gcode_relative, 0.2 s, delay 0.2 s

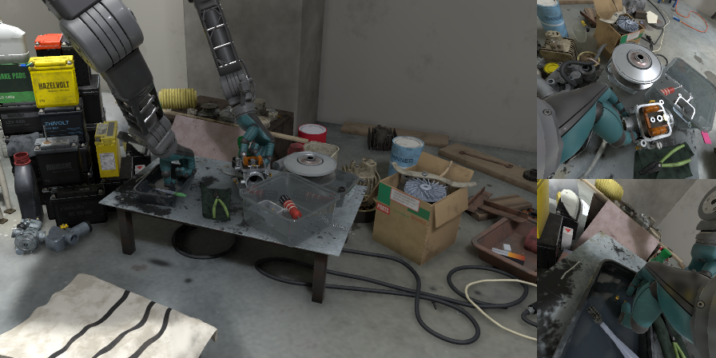R 283 51 11, 1 0 -100, 45 89 0, 5, tips 17 32 106, 18 62 108, 6 43 74, -10 40 68. L 477 65 59, -28 -70 -66, -89 -8 46, 17, tips 15 -24 124, 15 -67 125, 7 -45 63, -10 -43 56. Base. Camera 459 -1126 639, 4 89 -46, 100 -4 2

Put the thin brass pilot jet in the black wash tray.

T1 G91 G1 X-1.6 Y0.2 Z19.1 A0.0 B0.0 C0.0 S5.7
T2 G91 G1 X0.0 Y0.0 Z0.0 A0.0 B0.0 C0.0 S15.8
T2 M100 (thumb) 0.2 7.6 1.5
T2 M100 (index) -0.5 -6.3 1.4
